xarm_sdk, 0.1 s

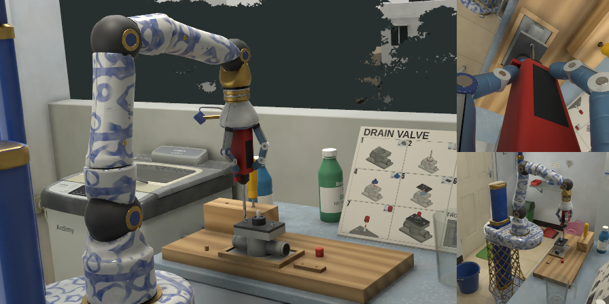R 431 43 1128, 2 1 -100, 98 21 2, 40, tips 0 -25 146, 26 14 146, -26 14 146. Base. Camera -616 -1197 1491, 62 76 -20, 76 -64 -7
arm.set_servo_cartesian([431.5, 43.4, 1128.0, 179.0, -0.1, 102.0])
arm.set_gripper_position(241)
arm.move_thumb(0.0, -25.4, 145.6)
arm.move_index(26.3, 13.7, 146.2)
arm.move_middle(-25.7, 14.1, 146.0)
base.move(0.0, 0.0, 0.0)

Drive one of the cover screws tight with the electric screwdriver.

arm.set_servo_cartesian([431.4, 43.4, 1122.1, 179.3, -0.1, 102.0])
arm.set_gripper_position(153)
arm.move_thumb(0.0, -9.5, 138.7)
arm.move_index(1.5, 2.0, 134.3)
arm.move_middle(-2.1, 2.1, 134.1)
base.move(0.2, 0.0, 0.0)
